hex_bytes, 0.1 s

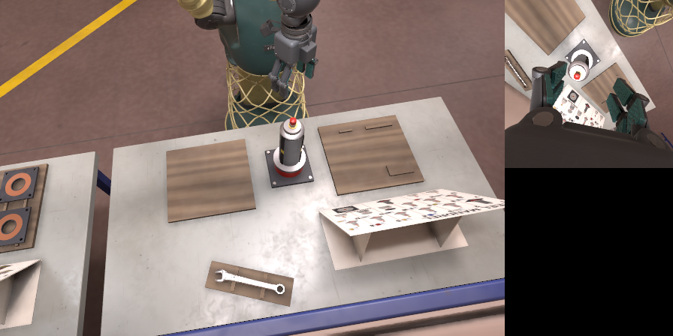R 65 594 549, 1 100 0, 74 0 67, 80. Base. Camera 993, -5 89 45, 100 6 0

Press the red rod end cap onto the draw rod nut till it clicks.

8118087F48008008004A4800800800
